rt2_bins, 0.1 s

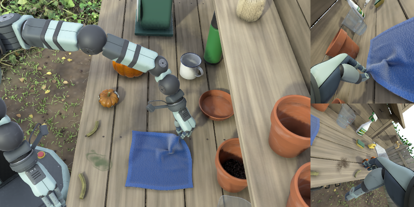R 580 2 1072, 0 0 -100, 100 0 0, 81, tips 13 -10 103, 18 89 104, 3 90 105, -11 90 102. L 645 469 933, 2 1 -100, -100 6 -2, 0, tips 13 -29 105, 14 -42 105, 5 -37 53, -9 -36 47. Camera 1013 -95 1909, -43 47 -77, 71 71 5

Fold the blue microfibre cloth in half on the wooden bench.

0 128 128 128 128 128 128 0 128 128 128 128 128 128 128 128 128 128 128 128 128 120 131 128 128 128 255 128 128 128 128 128 128 128 128 128 128 128 128
